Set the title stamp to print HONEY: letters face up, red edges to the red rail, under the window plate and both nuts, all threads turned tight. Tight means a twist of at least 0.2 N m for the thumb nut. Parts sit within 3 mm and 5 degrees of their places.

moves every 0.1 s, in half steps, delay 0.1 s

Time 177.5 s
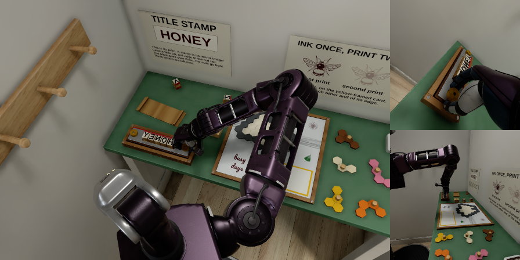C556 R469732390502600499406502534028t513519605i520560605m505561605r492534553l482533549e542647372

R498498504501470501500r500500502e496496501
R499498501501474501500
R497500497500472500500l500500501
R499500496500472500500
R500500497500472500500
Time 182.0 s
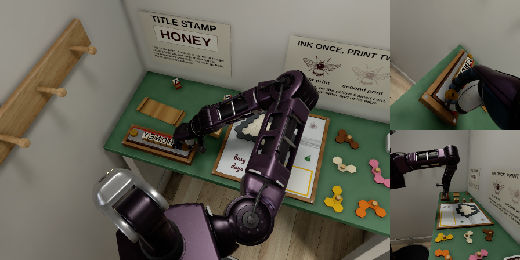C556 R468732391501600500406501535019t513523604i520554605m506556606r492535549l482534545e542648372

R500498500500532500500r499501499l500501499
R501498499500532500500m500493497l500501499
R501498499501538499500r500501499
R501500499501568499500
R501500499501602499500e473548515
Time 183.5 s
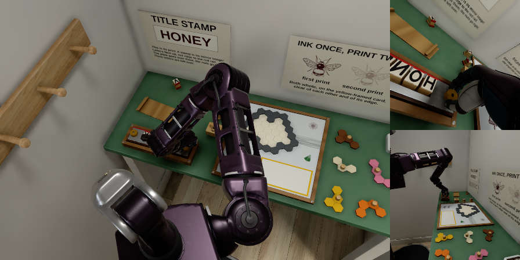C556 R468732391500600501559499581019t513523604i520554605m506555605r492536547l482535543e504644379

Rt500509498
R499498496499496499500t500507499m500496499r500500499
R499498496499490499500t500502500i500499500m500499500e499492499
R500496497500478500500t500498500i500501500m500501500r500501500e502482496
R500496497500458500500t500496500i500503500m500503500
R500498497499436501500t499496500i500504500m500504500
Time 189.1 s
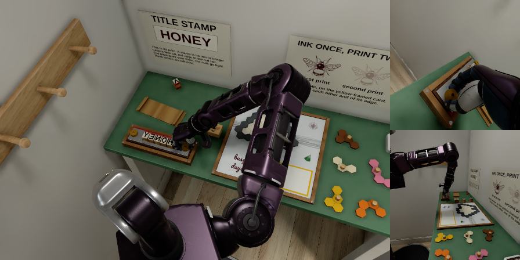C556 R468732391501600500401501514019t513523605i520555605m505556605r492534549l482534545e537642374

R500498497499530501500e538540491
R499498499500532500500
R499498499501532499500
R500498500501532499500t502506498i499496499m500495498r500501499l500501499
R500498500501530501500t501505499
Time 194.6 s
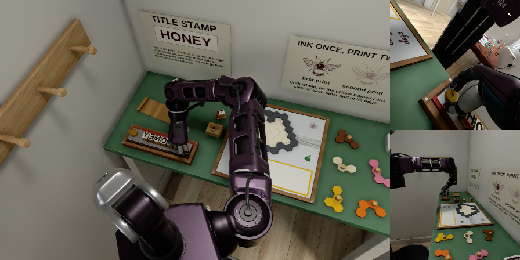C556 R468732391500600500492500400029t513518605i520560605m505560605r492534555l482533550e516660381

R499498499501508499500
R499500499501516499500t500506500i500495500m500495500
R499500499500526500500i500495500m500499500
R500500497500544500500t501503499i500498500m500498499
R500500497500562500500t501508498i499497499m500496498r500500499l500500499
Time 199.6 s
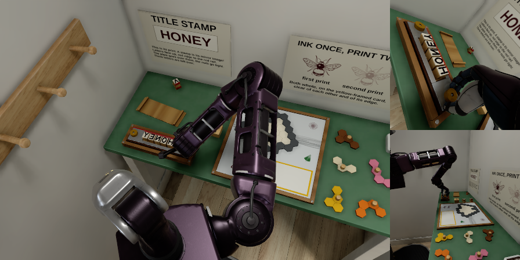C556 R468732391501600499474501597029t512518605i520560605m505560605r491535550l482534545e523644378

R500498500500384500500r500498503l501498503e604536465
R499498499500386500500r500499503e559504475
R497500497500394503500l501499502
R496496501498420504500r500500502e463436505
R496496504500450503500i499500500l500500501e464456506
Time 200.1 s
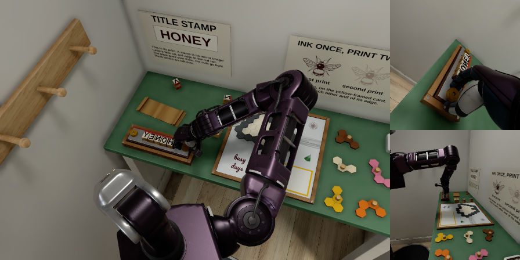C556 R469732390502600500407502537030t512518604i520560605m505561605r492533554l482532549e542648373

R497496506501468501500r500500501e486488502
R500498503501472501500r500501501
R499498499501472501500l500501501e527536497
R499500496500472500500
R499500496500472500500
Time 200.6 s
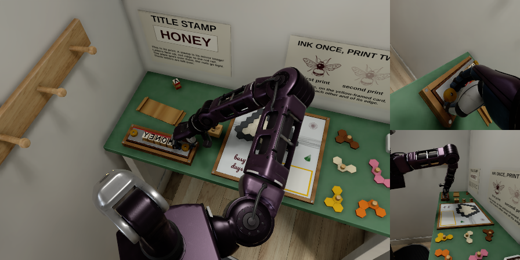C556 R469732391500600500400500510030t512518604i519560605m505561605r492534555l482533550e540646373

R497500497500472500500
R499500499500450500500
R499500499499418499500e486558511
R500500497499394499500
R496498498499384501500
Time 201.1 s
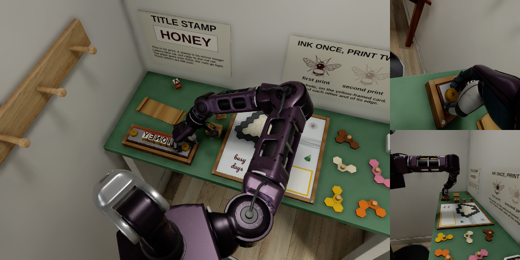C556 R469732391501600500406501466030t512518604i519560605m505561605r492534556l482533550e543658373

R497498497500382500500e420520529
R497498497500382500500e406504528
R499498499501392499500e400482525
R499500499501408499500
R500500500501438499500
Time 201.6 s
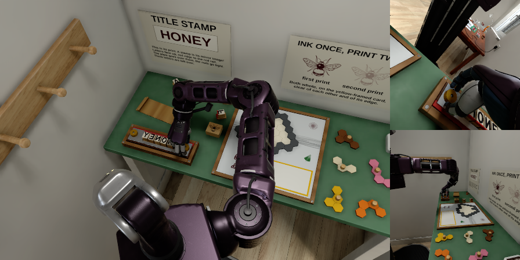C556 R468731391500600500472500404030t512518604i519560605m505561605r492534556l482533550e524663380

R501502499500470497500
Re479478501
hold
hold
hold
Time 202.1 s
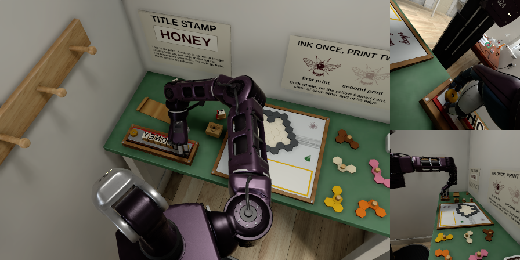C556 R469732391500600500492500400030t512518604i519560605m505561605r492534556l482533550e515659381

R497498497501504501500t500504500i500496500m500496500
R497498497501510501500
R499500499500516500500i500496500m500496500
R499500499500524500500t500503500i500496500m500496500
R499500499500542500500i500496500m500496500
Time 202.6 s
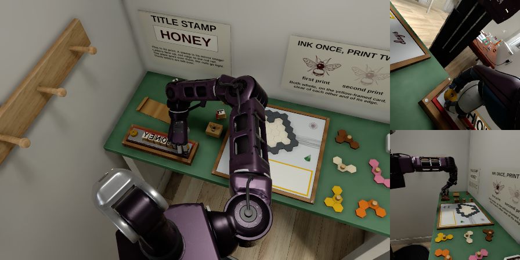C556 R468732391500600500485500401022t512521604i519556605m505557605r492534556l482533550e516658381

R500498497500562500500t500503500i500501500m500496500
R500500497501584499500t500498500m500496500
R500500497501598499500t501503499i500498499m500499499e590508479
R500498497501606501500t502509498i500494499m500496498r500500498l500500498
R500498500501608501500t502515496i499491498m500494497
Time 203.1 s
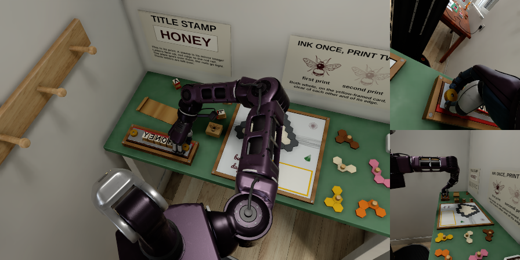C556 R468732391501600500430501429021t512521604i520555605m505555605r492534556l482533550e529659378

R500498500501606501500m500492497r500500497l501500498
R499498499501602501500t502512497i499492498m500491497l501501498e543468479
R499498499500580503500r500500498
R499496499500554503500r500500498l500500498
R499498499501536501500r500500498l500500498
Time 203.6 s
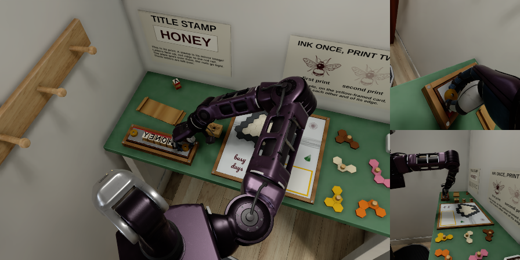C556 R468732391500600500400500499018t512524604i520554605m505555605r492534552l482534547e543653373

R500498500501532499500t501511497i498494498r500500498e466440505
R500498497500530500500t501508499i499495499m500494498r500500498l500500498e474456502
R499498496499532499500t501509498m500494497r500500498e503494497
R499500496500536500500t501510497i499494498m499493497r500501498l500501498
R499500496500556500500t502509497i499495498r500501498
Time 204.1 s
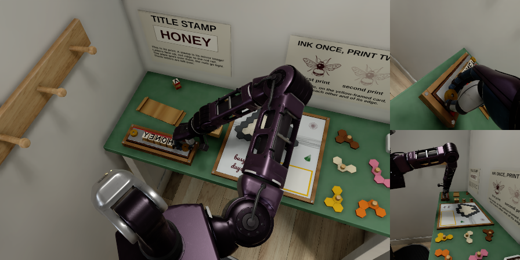C556 R468732391501600500403501526018t512523604i520554605m506555605r492534549l482534544e539644373

R501498499500574500500t503511497
R501498501503580500500t503512497i499494499m500492497r500501499
R500498500503572500500i499493498
R500496500501560501500
R500498500501546501500t501512497r500501499
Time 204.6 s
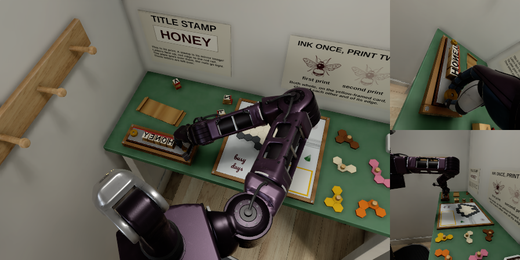C556 R468732391500600500432500573018t513524604i520554605m505555605r492535547l482535543e547662371

R499498499500526500500t501508499i499495499m500494498
Rt501508498
R500498497500502500500
hold
hold
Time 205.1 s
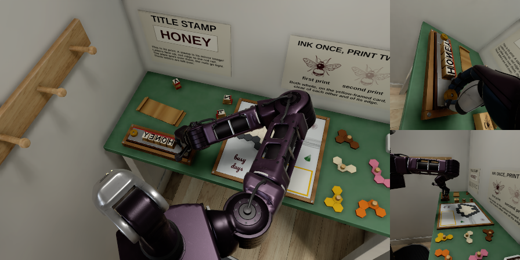C556 R468732391500600500445500583018t513523604i521554606m505555605r492536547l482535543e545665372

hold
R499498499501496499500t500504499i499498499m500497499
R499496499501490499500t500499500i500501500m500501500
R500496497500474500500t500498500i500503500m500503500
R500498497499456499500t500496500i500504500m500505500
R500500497499428499500t500493500i500509500m500507500r500499502l500500501
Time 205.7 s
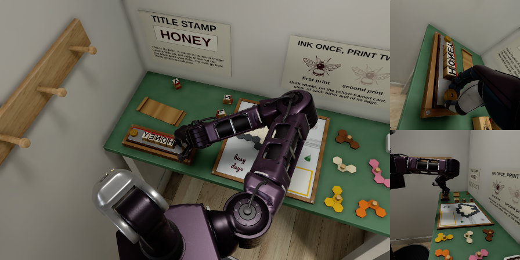C556 R468732391500600500436500577022t513521604i521556606m505557606r492536547l482535543e546664371

R497500497499410499500t500495500r500499503l501498503
R497498500499418501500i500505500r500497504l500498504e474418511
R497496500500438503500i499501500r500499505l500499502
R499496501501454501500l500500501e461438512
R499498501501460499500r500500503l500500501
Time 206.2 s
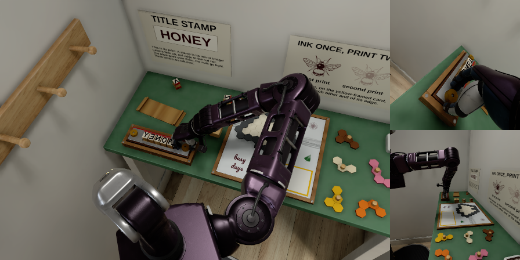C556 R468732391500600500404500530034t513516604i520564606m505563606r492534551l482533546e544650372

R499500501501458499500e514532498
R499500499500456500500r500500502l500500501
R502500496499454501500l500500501
R499498496499462501500l500500501
R497500497500478500500l501500503
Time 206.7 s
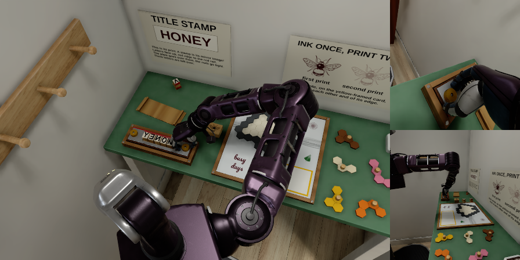C556 R469732391500600500400500495034t513516604i520563606m505563606r492534555l482533548e544655372

R497500497
hold
hold
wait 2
Rt500504501i500494500m500494500
hold
